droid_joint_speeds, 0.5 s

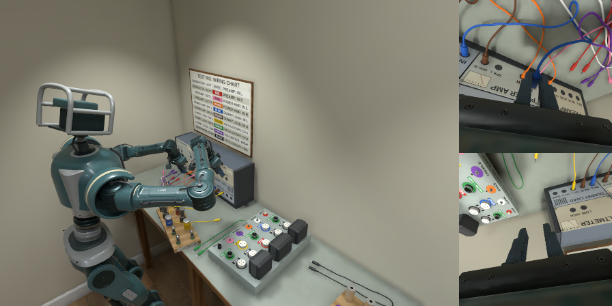R joints 94 49 -81 110 71 -86 60, 529 -200 1114, 49 0 -87, 0 100 0, 28. L joints 56 35 -58 97 42 -94 65, 548 196 948, 37 11 -92, -28 96 0, 13. Torso joints 446. Base. Camera -146 -1116 1779, 56 70 -44, 77 -64 -2

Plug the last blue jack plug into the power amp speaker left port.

[0.00, 0.00, 0.00, 0.00, 0.00, 0.00, 0.00, 0.75, -0.01, -0.34, -0.16, -0.46, -0.08, 0.39, -0.43, 1.00, 0.000, 0.000, 0.000, 0.000]
